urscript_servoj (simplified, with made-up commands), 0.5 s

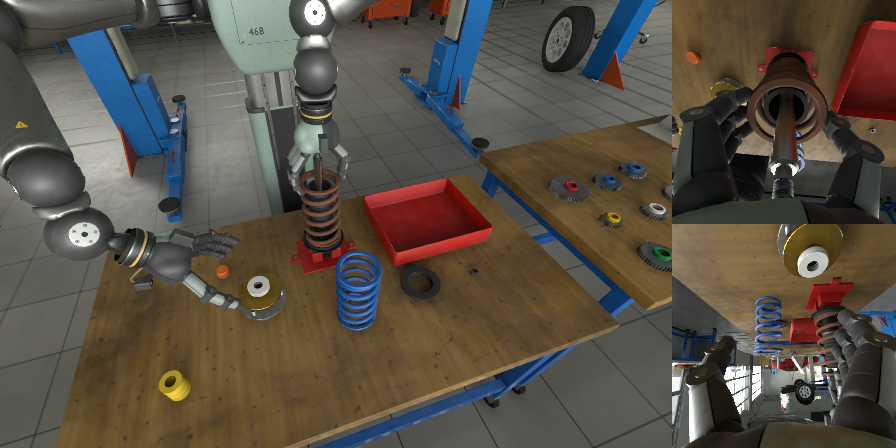R joints 97 47 -126 78 -31 45 -46, 597 -225 204, -2 68 -73, -100 -4 0, 118, tips 0 -69 145, 23 67 147, 0 67 147, -23 67 147. L joints 113 10 -115 109 -61 14 99, 445 -4 261, -1 -4 -100, -1 100 -4, 86, tips 0 55 145, 23 -42 147, 0 -49 147, -23 -44 147. Torso joints 770. Base. Camera 990 -126 686, -67 20 -72, 30 95 -2
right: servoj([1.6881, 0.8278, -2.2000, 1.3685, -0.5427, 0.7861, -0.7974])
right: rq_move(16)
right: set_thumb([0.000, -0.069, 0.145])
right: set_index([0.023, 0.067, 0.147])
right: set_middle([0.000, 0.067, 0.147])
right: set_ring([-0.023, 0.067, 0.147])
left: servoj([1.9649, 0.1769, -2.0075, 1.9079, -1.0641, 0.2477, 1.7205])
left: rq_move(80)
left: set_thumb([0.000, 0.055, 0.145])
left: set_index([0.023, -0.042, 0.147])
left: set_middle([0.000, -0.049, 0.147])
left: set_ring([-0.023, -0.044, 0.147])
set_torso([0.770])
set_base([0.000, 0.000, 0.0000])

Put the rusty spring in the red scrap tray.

right: servoj([1.6890, 0.8302, -2.2000, 1.3719, -0.5428, 0.7841, -0.7975])
right: rq_move(15)
right: set_middle([0.000, 0.068, 0.147])
right: set_ring([-0.023, 0.066, 0.147])
left: servoj([1.9799, 0.1793, -1.9952, 1.9130, -1.0750, 0.2631, 1.7221])
left: rq_move(112)
left: set_thumb([0.000, -0.002, 0.129])
left: set_index([0.023, -0.008, 0.139])
left: set_middle([0.000, -0.016, 0.142])
left: set_ring([-0.023, -0.009, 0.139])
